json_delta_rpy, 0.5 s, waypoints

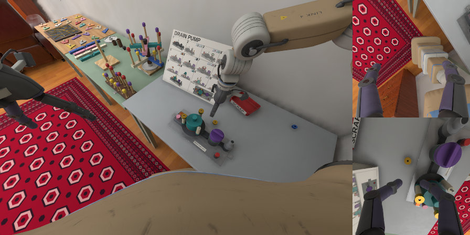R 359 -253 126, 1 0 -100, -79 61 -1, 36, tips 0 -27 146, 0 26 146. L 269 239 310, 0 0 -100, 0 -100 0, 126, tips 0 75 146, 0 -74 147. Base. Camera 68 -40 567, 53 -6 -84, -15 -99 -2

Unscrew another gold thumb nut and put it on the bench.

{"right": {"position": {"x": 6.4, "y": 27.1, "z": 22.6}, "rotation": {"roll": 0.0, "pitch": 0.7, "yaw": -61.9}, "thumb": {"thumb_x": 0.0, "thumb_y": -0.1, "thumb_z": 0.0}, "index": {"index_x": 0.0, "index_y": 0.4, "index_z": -0.1}}, "left": {"position": {"x": 0.0, "y": 0.2, "z": 0.2}, "rotation": {"roll": 0.0, "pitch": -0.1, "yaw": 0.0}}}
